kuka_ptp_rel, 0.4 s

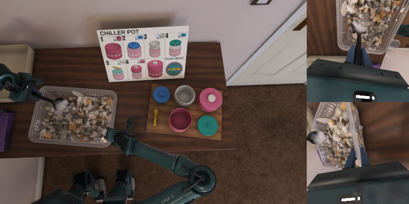R joints 103 70 -123 134 -118 34 89, 396 -163 948, 41 49 -77, -11 -81 -58, 16. L joints 99 23 -85 69 -82 102 -54, 544 130 1081, -5 -1 -100, -98 20 5, 19. Torso joints 411. Base. Camera 263 -361 1904, 26 -1 -97, -6 -100 0

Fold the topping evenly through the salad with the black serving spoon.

R: PTP_REL {A1 0.02, A2 0.04, A3 -0.07, A4 -0.12, A5 0.19, A6 -0.12, A7 -0.24}
R: GRIP(0.0)
L: PTP_REL {A1 -7.98, A2 4.33, A3 2.72, A4 3.55, A5 2.63, A6 -8.48, A7 -0.96}
L: GRIP(9.3)
